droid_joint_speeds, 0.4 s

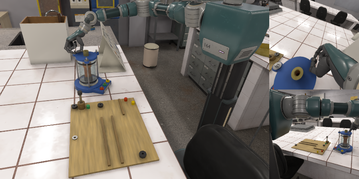R joints 73 80 -84 67 115 -41 -2, 565 -538 198, 11 36 -92, 96 -29 0, 8, tips 18 31 107, 18 61 108, 6 45 62, -10 43 56, -22 42 51. Torso joints 817. Base. Camera 785 510 644, -43 -72 -55, -87 49 4

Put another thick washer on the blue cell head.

[0.00, 0.00, 0.00, 0.00, 0.00, 0.00, 0.00, 0.93, 0.001, -0.008, 0.004, -0.002, 0.012, 0.005, 0.000, 0.000, 0.000, 0.000, 0.000, 0.000, 0.000, 0.000, 0.000, 0.000, 0.000, 0.000, 0.000]
